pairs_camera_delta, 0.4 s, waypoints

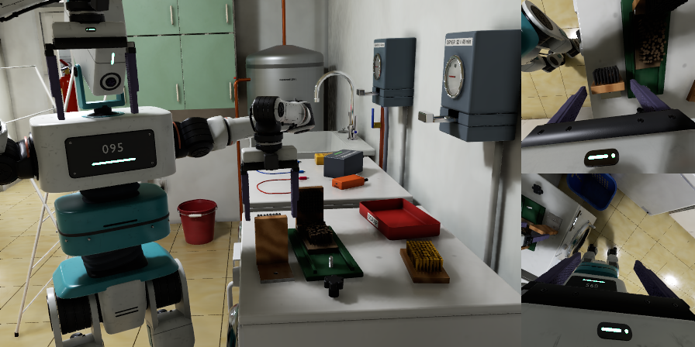R -320 -125 925, 3 97 26, -89 15 -44, 128. L 26 99 1161, 3 97 25, 99 -6 10, 105. Base. Camera 533, -3 -97 -26

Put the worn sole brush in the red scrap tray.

R: position x=+0 y=+0 z=+0 | L: position x=+36 y=-29 z=+52 rotation rx=+0.4 ry=+0.2 rz=+0.1 grip=-15 | base forward=+0 left=+0 turn_left=+0.0
